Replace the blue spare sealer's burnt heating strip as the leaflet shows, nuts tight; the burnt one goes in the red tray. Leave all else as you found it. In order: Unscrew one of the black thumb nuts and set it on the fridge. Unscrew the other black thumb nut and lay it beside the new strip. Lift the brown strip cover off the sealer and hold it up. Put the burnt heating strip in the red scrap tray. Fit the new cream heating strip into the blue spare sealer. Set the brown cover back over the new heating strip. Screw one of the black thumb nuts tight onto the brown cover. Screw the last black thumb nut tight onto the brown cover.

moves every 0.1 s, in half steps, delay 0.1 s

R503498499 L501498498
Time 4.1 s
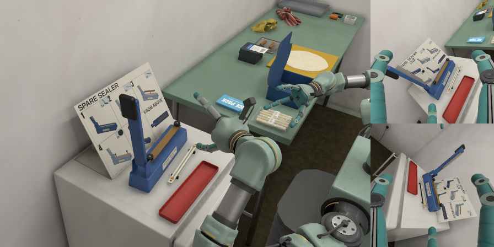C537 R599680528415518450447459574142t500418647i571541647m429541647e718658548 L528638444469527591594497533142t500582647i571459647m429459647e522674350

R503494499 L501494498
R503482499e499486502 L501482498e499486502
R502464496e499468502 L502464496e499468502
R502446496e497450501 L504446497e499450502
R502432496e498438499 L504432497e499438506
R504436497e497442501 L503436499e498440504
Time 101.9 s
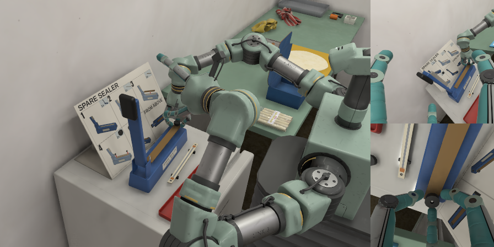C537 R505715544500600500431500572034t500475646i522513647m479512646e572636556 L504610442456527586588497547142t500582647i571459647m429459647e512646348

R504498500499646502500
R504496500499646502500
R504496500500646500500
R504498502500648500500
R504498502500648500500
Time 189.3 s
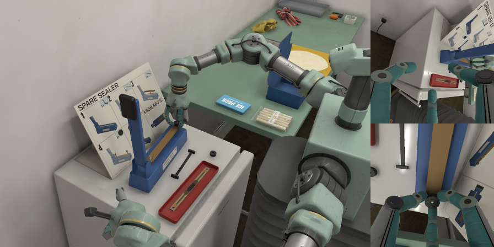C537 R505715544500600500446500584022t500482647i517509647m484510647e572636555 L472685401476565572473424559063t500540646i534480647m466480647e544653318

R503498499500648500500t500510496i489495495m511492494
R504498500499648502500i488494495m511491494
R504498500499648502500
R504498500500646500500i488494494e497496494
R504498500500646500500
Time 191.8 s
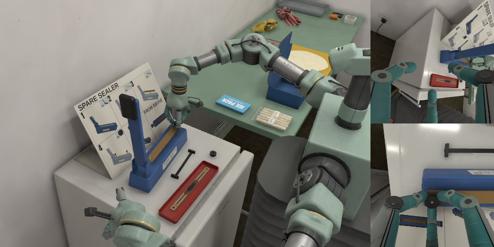C537 R505715544500600500415500447021t500481647i516509646m483509647e572636555 L472685401476565572473424559063t500540646i534480647m466480647e544652318

hold
hold
hold
R502496501500500500500t500508497i492496497m509494496
Rt500503499i497499499m503498499
Rt500499500i501500500m499500500
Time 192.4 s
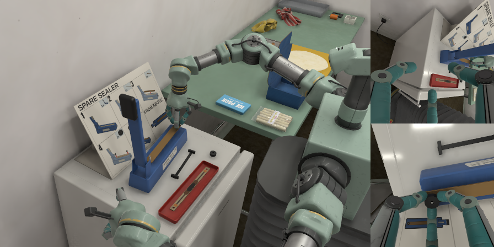C537 R505715544500600500410500457022t500481647i516509647m483509647e572636556 L472685401476565572473424559063t500540646i534480647m466480647e544652318

Rt500498500i502501500m498501500
Rt500497500i503502500m497502500
Rt500496499i503502499m497502499
Rt500495499i503502500m497503500
Rt500497499i503502500m498502500
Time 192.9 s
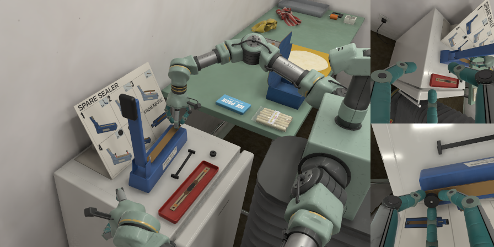C537 R505715544500600500410500457030t500476647i519511646m480511647e572636555 L472685401476565572473424559063t500540646i534480647m466480647e544652318

Rm499501500
R504498500t500501500
hold
R504496500
R504494500500494500500
R504494500500458500500
R504496500500414500500
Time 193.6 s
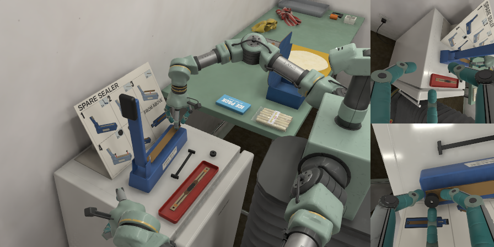C537 R505715544500600500410500455034t500475647i522512647m478512647e572636556 L472685401476565572473424559063t500540646i534480647m466480647e544652318

R504498502500380500500
R504498502500362500500
R504498502500356500500
R503498499500354500500
R503498499500352500500
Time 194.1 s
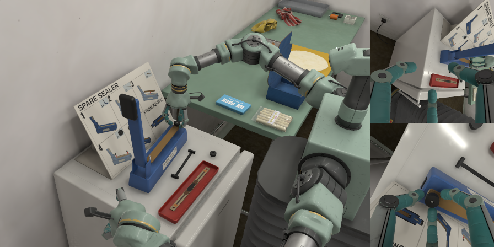C537 R505715544500600500469500405034t500475647i522513647m478512647e572636556 L472685401476565572473424559063t500540646i534480647m466480647e544652318

R503498499500352500500
R504498502500352500500
R504498502499354502500
R504496502499354502500
R504496500499354502500
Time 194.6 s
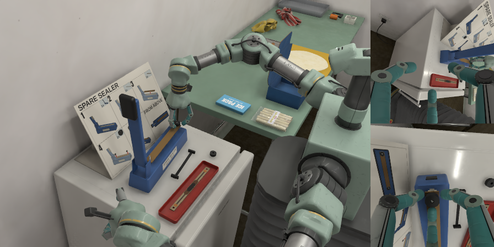C537 R505715544500600500568500427034t500475647i522513647m478512647e573636556 L472685401476565572473424559063t500540646i534480647m466480647e544652318

R504498500500352500500
R503498499500352500500
R503498499500352500500
R503498499500354500500
R504498502500354500500
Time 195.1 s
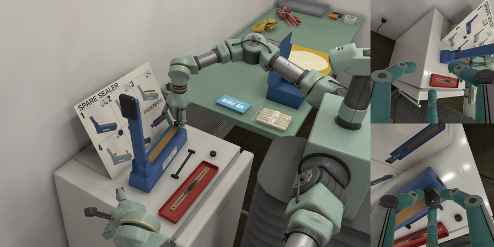C537 R505715544500600500599500516034t500475647i522513647m478512647e572636555 L472685401476565572473424559063t500540646i534480647m466480647e544652318

R504498502500354500500
R504496502500354500500
R504496500499352502500
R504496500499352502500
R504498500499352502500
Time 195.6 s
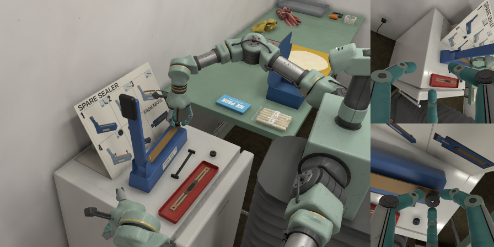C537 R505715544500600500543500590034t500475647i522513647m478512647e572636556 L472685401476565572473424559063t500540646i534480647m466480647e544652318

R502498501500354500500
R502498501500354500500
R502498501500354500500
R504498500500352500500
R504498500500352500500
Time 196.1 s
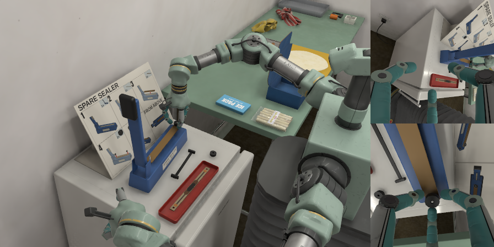C537 R505715544500600500449500586034t500475647i522513647m478512647e572636555 L472685401476565572473424559063t500540646i534480647m466480647e544652318

R504498500500360500500
R504498502500396500500
hold
R502498501500474500500
hold
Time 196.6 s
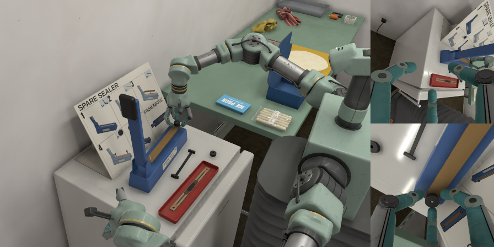C537 R505715544500600500408500539034t500475647i522513647m478512647e572636555 L472685401476565572473424559063t500540646i534480647m466480647e544652318

hold
hold
R504500500t500505500i496498500m504498500
Rm505497500
R504502500t500505500i496498500
Rt500505500i496497500m505497500
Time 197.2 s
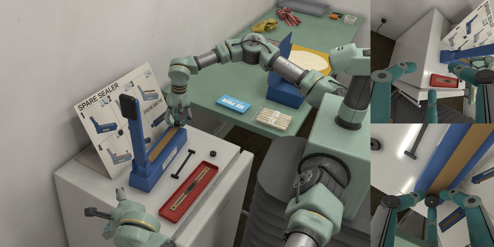C537 R505715544500600500407500538027t500479647i519511647m482511647e572636555 L472685401476565572473424559063t500540646i534480647m466480647e544652318

Rt500503500i496497500m501500500
R504498500500508500500t500500499i496497500
R504498500500544500500t500504498i497498498m505497497
R504498502500586500500t500507497i493496496m510494495e497498494
R504498500500620500500t500508497i492496495m510493495
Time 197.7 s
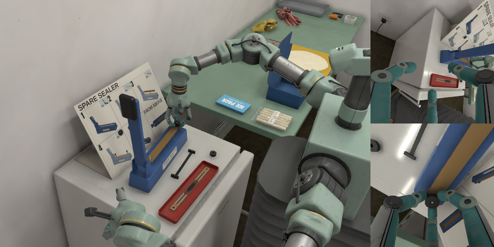C537 R505715544500600500412500547023t500481647i517509647m483511647e572636555 L472685401476565572473424559063t500540646i534480647m466480647e544652318

R504498500500636500500i492497496
R503498499500644500500m508493496
R502498501500646500500i490496496m509492496
R502498501500648500500t500508497i489496495m510491495
R504496500500648500500t500509496i488495494m511491494
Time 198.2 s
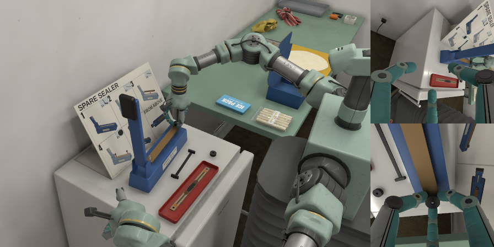C537 R505716544501600500482500598021t500482646i517509646m484510647e572636555 L472685401476565572473424559063t500540646i534480647m466480647e544653318

R504496500502648501500
R504498500502646501500m511491494
R504498500502646501500
R504496500500646500500
R504496500500648500500
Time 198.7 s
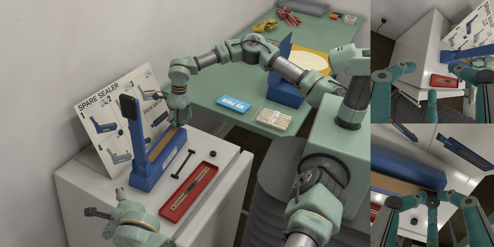C537 R505716544500600500564500577021t500482646i517509646m484510647e572636555 L472685401476565572473424559063t500540646i534480647m466480647e544653318

R504496500500648500500
R504496500500648500500
R504496500500648500500e496500495
R504496500500648500500
R504496500500646500500
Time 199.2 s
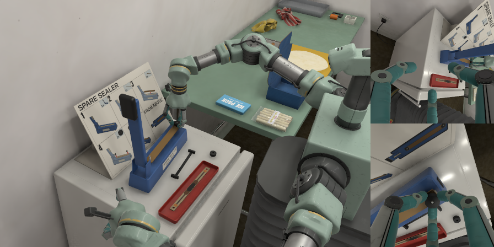C537 R505716544500600500598500481021t500482646i517509646m484510647e572636555 L472685401476565572473424559063t500540646i534480647m466480647e544652317

R504496500500646500500
R504496500500646500500i488496495m510491495
R503496499500648500500
R503496499500648500500
R503496499500648500500
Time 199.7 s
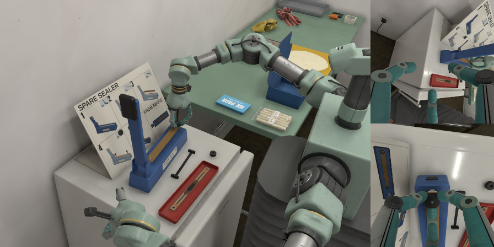C537 R505716544500600500549500413021t500482646i516509646m484509647e573636556 L472685401476565572473424559063t500540646i534480647m466480647e544652317

R503496499500648500500
R503496499500648500500
R503496499500646500500e493498492
R503496499500646500500
R503496499500640500500
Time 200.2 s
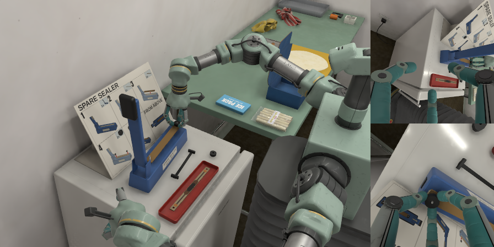C537 R505716544500600500446500416021t500482646i516509646m483509647e572636556 L472685401476565572473424559063t500540646i534480647m466480647e544652318

R503496499500604500500
R503496499500562500500
hold
hold
hold
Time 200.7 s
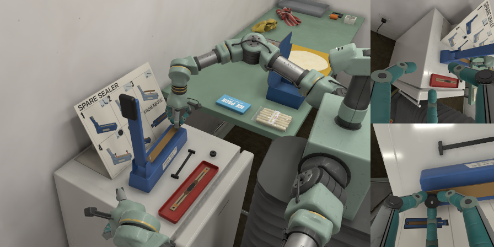C537 R505716544500600500410500456021t500482646i516509646m483509647e572636555 L472685401476565572473424559063t500540646i534480647m466480647e544652318

hold
Rt500507497i492497496m509494495
Rt500502499i497499499m503498499
Rt500499500i501500500m499500500
Rt500498500i502501500m498501500
Rt500497500i503502500m497502500
Rt500496500i504503500m497502500
Rt500496500m496503500
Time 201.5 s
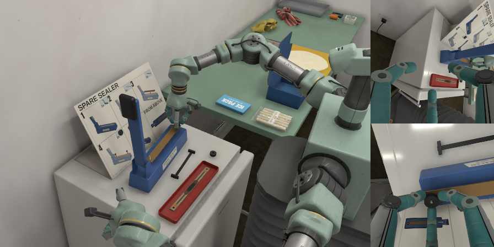C537 R505715544500600500410500457029t500477647i519511646m480511647e572636555 L472685401476565572473424559063t500540646i534480647m466480647e544652318

Ri503502500m498502499
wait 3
R504496502
R504494502500494500500
R504494502500458500500
R504496500500416500500
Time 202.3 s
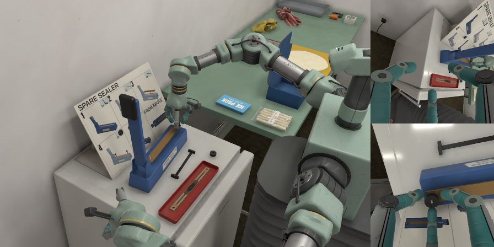C537 R505715544500600500412500453035t500474647i522513646m478513646e572635555 L472685401476565572473424559063t500540646i534480647m466480647e544652318

R504496500500380500500
R504498500500362500500
R504498502500356500500
R504498502500354500500
R502498501500354500500
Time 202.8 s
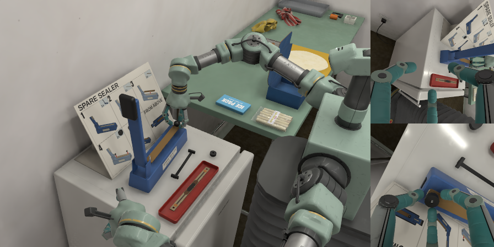C537 R505715544500600500478500402035t500474647i522513646m478513646e572635555 L472685401476565572473424559063t500540646i534480647m466480647e544652318

R503498499500352500500
R503498499500352500500
R504498500500352500500
R504498500500354500500
R504496500500354500500
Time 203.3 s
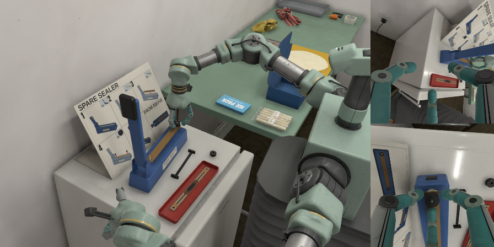C537 R505715544500600500568500427035t500474647i522513646m478513646e572636555 L472685401476565572473424559063t500540646i534480647m466480647e544652318

R504496502499354502500
R504496502499354502500
R504498502500354500500
R503498499500352500500
R503498499500352500500
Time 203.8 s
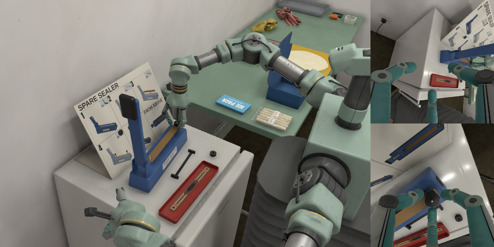C537 R505715544500600500599500515035t500474647i522513646m478513646e573636556 L472685401476565572473424559063t500540646i534480647m466480647e544652318

R503498499500352500500
R504498500500354500500
R504498502500354500500
R504498502500354500500
R504498502500354500500
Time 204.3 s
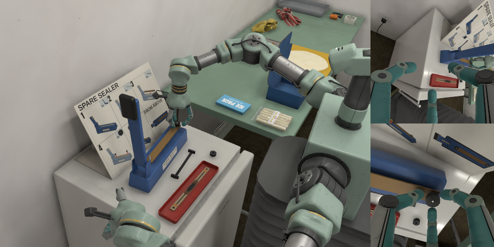C537 R505715544500600500552500586035t500474647i522513646m478513646e572636555 L472685401476565572473424559063t500540646i534480647m466480647e544652318

R504498500500354500500
R503498499500352500500
R503496499500352500500
R502496501500352500500
R504496502500354500500
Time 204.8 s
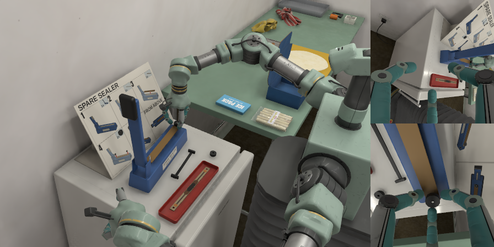C537 R505715544500600500450500586035t500474647i522513646m478513646e572636555 L472685401476565572473424559063t500540646i534480647m466480647e544652318

R504498502500360500500
R504498502500396500500
hold
hold
hold
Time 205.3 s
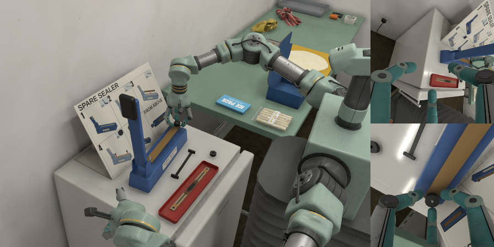C537 R505715544500600500408500540035t500474647i522513646m478513646e572636555 L472685401476565572473424559063t500540646i534480647m466480647e544652318

hold
hold
R504500500t500505500i497498500m503498500
R504502500t500506500i496498500m504498500
Rt500506500i496498500
Rt500506500i496498500m504498500
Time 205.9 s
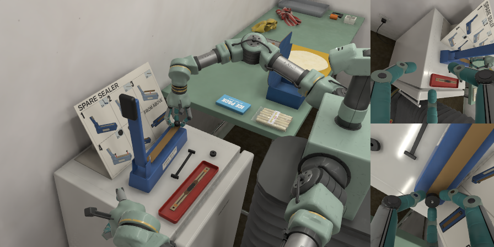C537 R505715544500600500408500538028t500479647i519511646m481511646e572636555 L472685401476565572473424559063t500540646i534480647m466480647e544652318

Rt500503500i496498500m504498500
R503498499498506499500i500499500m501500500
R502500501498542499500t500506497i494496497m506496497
R502500501500584500500t500511494i488493493m512493493
R502500501500620500500t500514493i483491491m516490491
R503498499500638500500e498498495
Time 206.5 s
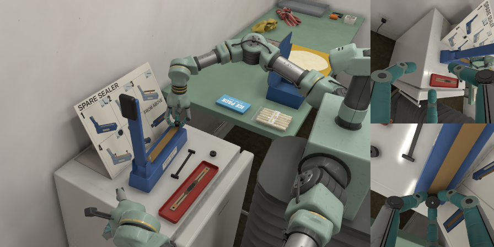C537 R505716544501600500420501559022t500482646i517509646m484510646e572636555 L472685401476565572473424559063t500540646i534480647m466480647e544653318

R503496499500644500500m514490492
R503496499500646500500
R504496502500646500500
R504496502502646501500
R504496500502648501500
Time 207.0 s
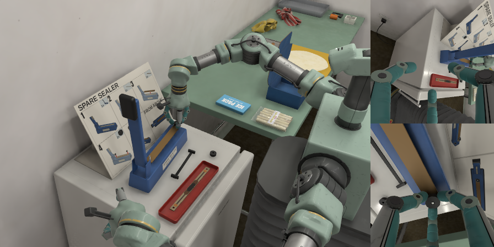C537 R505716544501600499492501600021t500483646i517509646m484510646e572636555 L472685401476565572473424559063t500540646i534480647m466480647e544653318

R504496500500648500500
R504496500500648500500
R504496500500648500500
R504496500500646500500i484493492m513489493
R504496500500646500500
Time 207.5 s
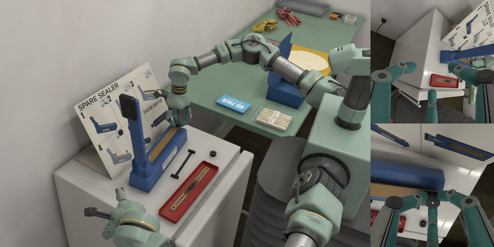C537 R505716544500600500578500563021t500483646i517509646m484510646e572636555 L472685401476565572473424559063t500540646i534480647m466480647e544653318

R504496500500646500500
R504496500500648500500
R504496500500648500500
R505496498500648500500
R505496498500646500500
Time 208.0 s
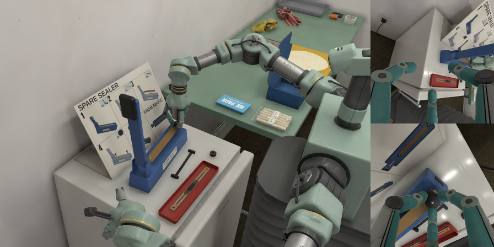C537 R505716544500600500593500462021t500482646i517509646m484510646e573636556 L472685401476565572473424559063t500540646i534480647m466480647e544652318

R505496498498646499500e490500492
R505496498498646499500
R505496498498648499500
R504496497500648500500
R504496497500648500500
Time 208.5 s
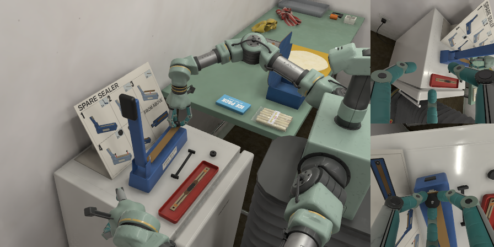C537 R505716544500600500531500405021t500482646i516509646m484509646e573636556 L472685401476565572473424559063t500540646i534480647m466480647e544652317

R504496497500646500500
R504496497500646500500
R504496497498648499500i484495492m513489492
R504496497498640499500
R503496499498604499500
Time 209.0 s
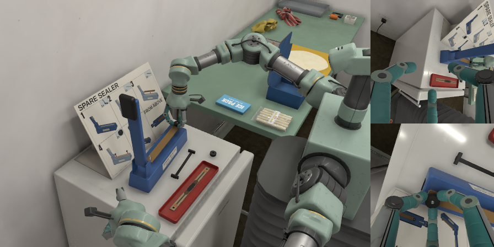C537 R505716544500600500431500427021t500482646i517508646m484511646e573636556 L472685401476565572473424559063t500540646i534480647m466480647e544652317

R503496499500562500500i483496492m511487492
hold
Ri482498492m510484492
hold
hold
